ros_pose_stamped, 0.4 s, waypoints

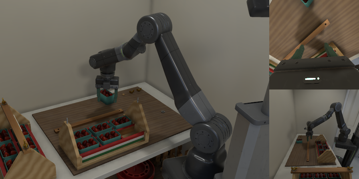R 577 271 124, -1 0 -100, -32 -95 0, 73. Base. Camera -676 552 834, 85 -29 -45, -29 -95 5
pose: {position: {x: 0.5769, y: 0.2712, z: 0.1243}, orientation: {x: -0.987, y: 0.161, z: 0.003, w: 0.001}}
gripper: {position: 0.0725}
base: {forward: 0.0000, left: 0.0000, turn_left: 0.000}

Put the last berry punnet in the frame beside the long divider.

pose: {position: {x: 0.7059, y: 0.2472, z: 0.1200}, orientation: {x: -0.997, y: -0.083, z: 0.003, w: 0.000}}
